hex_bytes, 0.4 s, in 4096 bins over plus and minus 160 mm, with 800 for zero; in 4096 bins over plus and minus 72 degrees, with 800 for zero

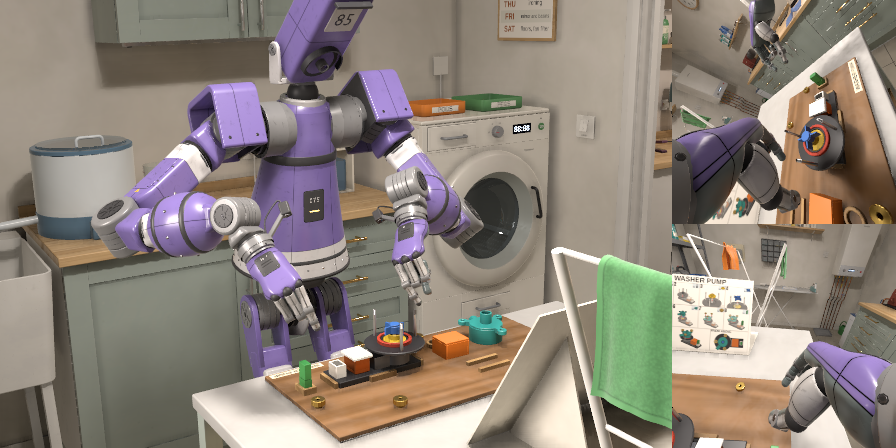R -58 500 1345, 45 89 12, 26 0 -97, 23, tips 15 21 125, 15 74 125, 6 43 74, -10 40 66. L 150 522 1524, 36 92 -15, 38 0 93, 30, tips 15 -16 125, 15 -78 126, 6 -43 74, -10 -40 66. Base. Camera 665, -1 24 97, 100 3 0

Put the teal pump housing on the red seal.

800800800800800800C3880080080080080080080080080080080080059CBB190F8647878C2CC080B7D47FA80783A7FA800800800800800800800800800
